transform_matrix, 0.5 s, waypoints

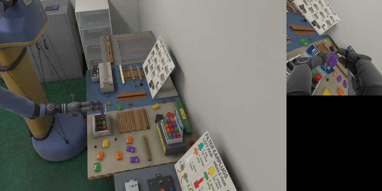R 587 -534 183, 93 29 -22, 35 -61 71, 22, tips 0 -23 176, 15 19 177, -15 24 178. Base. Camera 889 -1562 1188, -2 74 -67, 100 0 -3
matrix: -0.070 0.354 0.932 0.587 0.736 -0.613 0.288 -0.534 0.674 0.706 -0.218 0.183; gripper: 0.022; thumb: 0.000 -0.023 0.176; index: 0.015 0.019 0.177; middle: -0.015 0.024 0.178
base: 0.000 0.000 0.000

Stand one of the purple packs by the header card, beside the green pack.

matrix: 0.089 0.193 0.977 0.568 0.509 -0.852 0.122 -0.505 0.856 0.486 -0.174 0.118; gripper: 0.007; thumb: 0.000 -0.021 0.176; index: 0.015 0.018 0.177; middle: -0.015 0.021 0.177
base: 0.000 0.000 -0.001
